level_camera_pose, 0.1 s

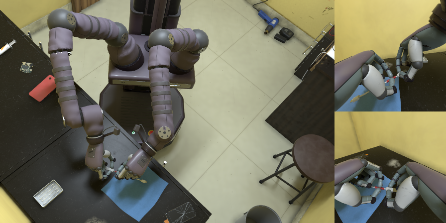R -24 1221 389, 48 86 -17, -32 0 -95, 0, tips 16 30 121, 17 52 123, 7 38 65, -9 37 57, -23 35 52. L -3 1222 380, -58 79 -20, 27 42 86, 0, tips 17 -31 123, 18 -46 123, 7 -37 66, -9 -37 57, -23 -35 52. Camera 1282, 14 87 48, 99 -16 0
R494805347548586483468500405000t500500500i500500500m500500500r500500500l500500500 L499806345442579480527542586000t500500500i500500500m500500500r500500500l500500500

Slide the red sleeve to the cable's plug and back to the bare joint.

Rt500504498i501495497m500499500 L502806345442579480527542586001t501491496i502507496
